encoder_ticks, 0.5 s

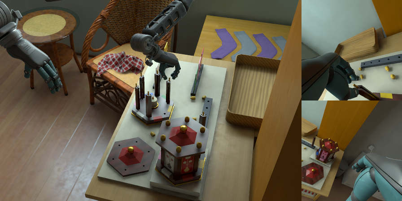R joints 26 68 -10 116 78 -77 1, 501 -345 487, 1 0 -100, 87 50 0, 96, tips 15 -12 123, 21 106 124, 4 106 125, -13 107 122. L joints 59 35 -96 105 39 -111 145, 429 197 201, -3 8 -100, -32 -94 -6, 18, tips 15 -29 124, 24 -63 125, 6 -63 125, -10 -40 62. Torso joints 551. Base. Camera 1364 -538 1165, -61 41 -68, 57 82 -1
2344,2820,1936,3367,2935,1172,2054,96,15,-12,123,21,106,124,4,106,125,-13,107,122,2717,2444,959,3245,2486,786,3698,18,15,-29,124,24,-63,125,6,-63,125,-10,-40,62,551,0,0,2048

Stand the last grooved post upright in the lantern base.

2346,2820,1936,3367,2935,1171,2055,96,15,-12,123,21,106,124,4,106,125,-13,107,122,2859,2527,913,3298,2422,966,3378,18,14,-30,124,24,-63,125,6,-63,125,-10,-41,66,550,0,0,2048
